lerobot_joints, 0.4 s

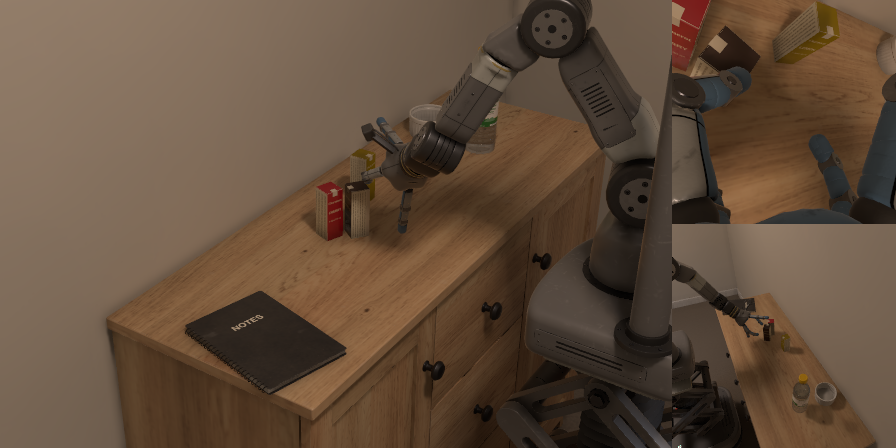R joints -16 26 126 76 -40 56, 466 -16 918, 65 -46 -60, -59 -81 -2, 61, tips 0 -38 123, 94 0 111, 0 37 123, -94 0 111. Torso joints 175. Camera -421 1441 1807, 49 -71 -50, -82 -57 0
{"j1.pos": -16.5, "j2.pos": 26.0, "j3.pos": 125.7, "j4.pos": 76.2, "j5.pos": -40.1, "j6.pos": 56.4, "grip.pos": 49, "thumb_x.pos": 0.0, "thumb_y.pos": -37.7, "thumb_z.pos": 123.1, "index_x.pos": 93.9, "index_y.pos": 0.0, "index_z.pos": 110.6, "middle_x.pos": 0.0, "middle_y.pos": 37.1, "middle_z.pos": 122.9, "ring_x.pos": -94.0, "ring_y.pos": 0.0, "ring_z.pos": 110.6, "t1.pos": 175.3}

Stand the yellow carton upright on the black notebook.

{"j1.pos": -16.4, "j2.pos": 24.6, "j3.pos": 125.7, "j4.pos": 77.8, "j5.pos": -39.7, "j6.pos": 54.2, "grip.pos": 49, "thumb_x.pos": 0.0, "thumb_y.pos": -37.2, "thumb_z.pos": 122.8, "index_x.pos": 97.3, "index_y.pos": 0.0, "index_z.pos": 107.3, "middle_x.pos": 0.0, "middle_y.pos": 38.2, "middle_z.pos": 122.7, "ring_x.pos": -97.3, "ring_y.pos": 0.0, "ring_z.pos": 107.2, "t1.pos": 175.3}
